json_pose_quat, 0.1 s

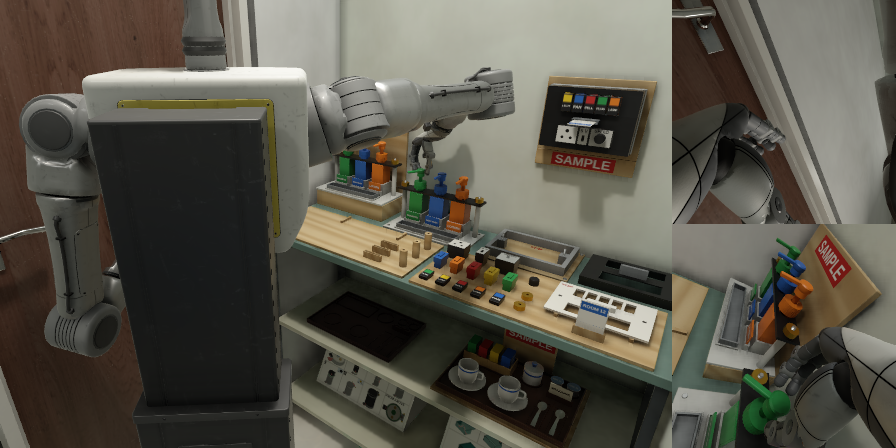R 732 -525 196, -1 0 -100, 92 39 -1, 37, tips 14 24 134, 26 78 135, 7 77 135, -11 43 71. L 204 317 441, -28 33 90, 0 -94 35, 104, tips 9 10 133, 25 -112 135, 6 -113 135, -11 -113 131. Base. Camera -701 -161 612, 92 -5 -39, -6 -100 0
{"right": {"position": [0.732, -0.525, 0.196], "rotation": [0.004, -0.554, -0.832, 0.002], "gripper": 0.037, "thumb": [0.014, 0.024, 0.134], "index": [0.026, 0.078, 0.135], "middle": [0.007, 0.077, 0.135], "ring": [-0.011, 0.043, 0.071]}, "left": {"position": [0.204, 0.317, 0.441], "rotation": [0.027, 0.141, -0.175, -0.974], "gripper": 0.104, "thumb": [0.009, 0.010, 0.133], "index": [0.025, -0.112, 0.135], "middle": [0.006, -0.113, 0.135], "ring": [-0.011, -0.113, 0.131]}, "base": [0.000, 0.000, 0.000]}

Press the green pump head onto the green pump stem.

{"right": {"gripper": 0.031, "thumb": [0.015, 0.028, 0.134], "index": [0.026, 0.073, 0.135], "middle": [0.007, 0.073, 0.135], "ring": [-0.011, 0.043, 0.072]}, "base": [0.000, 0.000, 0.001]}
